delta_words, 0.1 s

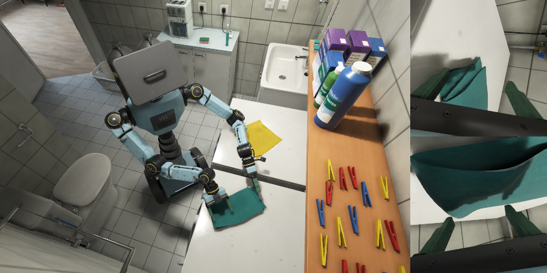R 54 1070 296, 35 62 -70, 89 0 45, 90. L 248 1062 428, 29 50 -82, -10 -83 -54, 99. Camera 1975, -2 81 59, 100 3 0

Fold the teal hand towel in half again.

R left 3 up 1 near 1 tipaway 0 L right 1 down 3 tipaway 0 open 1
